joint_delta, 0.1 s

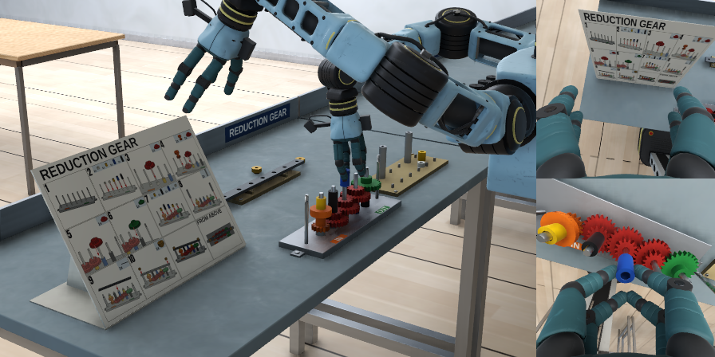R joints 103 10 -108 80 113 -84 134, 453 -7 128, -17 -6 -98, 35 -94 0, 14, tips 18 -15 131, 19 15 131, -19 7 128, -19 -4 127. L joints -7 112 34 90 -76 87 -71, 487 466 402, 47 6 -88, 13 -99 0, 112, tips 19 66 131, 19 -66 131, -19 -66 131, -19 66 131. Torso joints 706. Base. Camera -375 1531 733, 53 -78 -34, -83 -56 0

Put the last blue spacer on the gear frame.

R475497487498480523500486t500514495i500476488m500488494r500511493 B500500500
